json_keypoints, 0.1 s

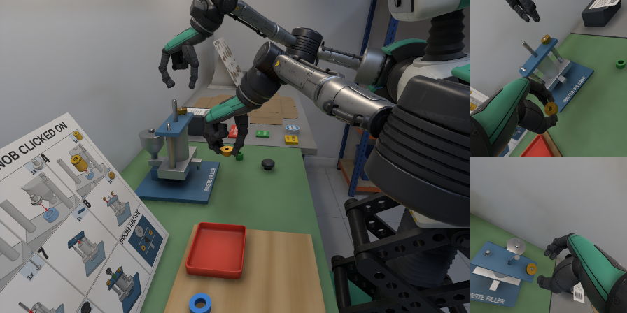R 650 4 258, 0 -1 -100, 100 -4 0, 42, tips 15 18 124, 24 75 126, 6 75 125, -10 40 66, -21 39 59. L 497 126 147, 0 -1 -100, -98 22 0, 22, tips 14 -28 124, 24 -65 125, 6 -65 125, -11 -43 56, -22 -42 51. Base. Camera 358 685 422, 19 -87 -46, -98 -22 2
{"right": {"points": [649.2, 5.4, 377.5, 618.4, 5.3, 257.4, 680.6, 3.2, 257.6], "thumb": [15.1, 18.0, 124.5], "index": [23.6, 75.1, 125.6], "middle": [6.1, 75.5, 125.2], "ring": [-9.8, 40.2, 66.3], "little": [-21.5, 39.1, 59.2]}, "left": {"points": [497.0, 127.3, 267.0, 476.0, 130.7, 147.0, 517.1, 121.4, 146.9], "thumb": [14.4, -28.2, 123.9], "index": [23.6, -65.1, 124.8], "middle": [6.1, -65.5, 125.0], "ring": [-10.6, -42.6, 55.9], "little": [-22.0, -41.7, 51.1]}, "base": [0.0, 0.0, 0.000]}

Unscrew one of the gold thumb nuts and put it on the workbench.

{"right": {"points": [648.7, 5.0, 376.5, 617.9, 5.1, 256.4, 680.0, 2.9, 256.5], "thumb": [15.2, 17.9, 124.5], "index": [23.5, 75.3, 125.6], "middle": [6.0, 75.0, 125.2], "ring": [-9.9, 40.3, 65.6], "little": [-21.3, 39.1, 59.1]}, "left": {"points": [482.5, 128.4, 257.6, 469.5, 131.8, 137.6, 494.6, 121.5, 137.7], "thumb": [16.2, -46.9, 118.3], "index": [21.7, -53.5, 121.6], "middle": [6.0, -55.7, 121.2], "ring": [-10.8, -42.9, 55.6], "little": [-21.2, -40.9, 51.8]}}
